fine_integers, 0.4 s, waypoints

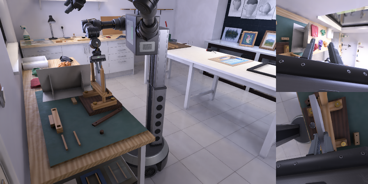R 392 110 277, -8 29 -95, 96 27 0, 12. L 551 282 716, 60 -62 -50, 1 -63 78, 37. Base. Camera 463 1443 736, -24 -87 -43, -96 26 1
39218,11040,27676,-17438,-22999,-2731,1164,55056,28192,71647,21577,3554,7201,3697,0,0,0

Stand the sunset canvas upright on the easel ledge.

39267,10977,27726,-17404,-22965,-2821,2964,55098,28181,71637,21580,3554,7201,3697,1,0,-3
